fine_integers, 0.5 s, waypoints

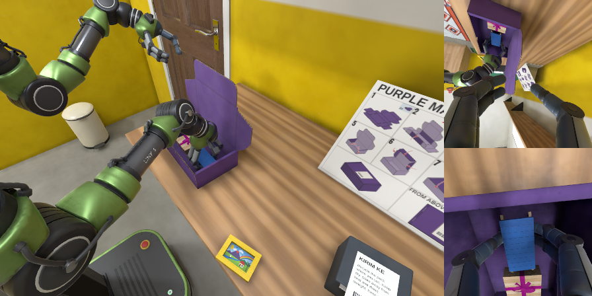R 483 -50 843, 0 0 -100, -100 6 0, 39, tips 0 -28 145, 12 28 147, -12 29 146. L 558 222 1102, 17 -81 -56, 98 21 0, 40, tips 0 29 146, 12 -28 147, -12 -28 147. Base. Camera 247 -448 1371, 42 56 -71, 78 -63 -3
48254,-5006,84315,-21550,22856,65,3933,0,-2803,14480,1151,2821,14665,-1151,2858,14646,55794,22196,110180,14309,17614,-7566,4023,0,2948,14551,1151,-2772,14669,-1152,-2797,14671,0,0,0

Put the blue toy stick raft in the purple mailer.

48328,-5005,84205,-21465,22928,32,4559,0,-3204,14498,1151,3204,14674,-1152,3242,14657,55795,22162,110195,14311,17617,-7567,4015,0,2954,14546,1151,-2781,14662,-1152,-2831,14664,9,-15,-9
